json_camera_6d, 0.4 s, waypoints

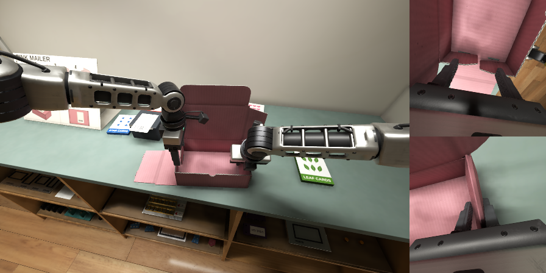R 135 91 582, 2 38 92, 100 4 -4, 23. L -86 52 555, 0 72 69, -6 69 -72, 75. Base. Head 3 43. Camera 1298, 0 -73 -69
{"right": {"position": [0.135, 0.091, 0.582], "rotation": [0.050, -0.923, 0.383, 0.999, 0.040, -0.036], "gripper": 0.023}, "left": {"position": [-0.086, 0.052, 0.555], "rotation": [0.998, 0.042, -0.047, -0.063, 0.693, -0.718], "gripper": 0.075}, "base": [0.000, 0.000, 0.000], "head": [0.061, 0.759]}

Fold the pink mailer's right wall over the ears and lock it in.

{"right": {"position": [0.143, 0.086, 0.588], "rotation": [0.048, -0.965, 0.257, 0.998, 0.039, -0.040], "gripper": 0.008}, "left": {"position": [-0.088, 0.067, 0.563], "rotation": [0.998, 0.044, -0.048, -0.065, 0.686, -0.725], "gripper": 0.076}, "base": [0.000, 0.000, 0.000], "head": [0.061, 0.759]}
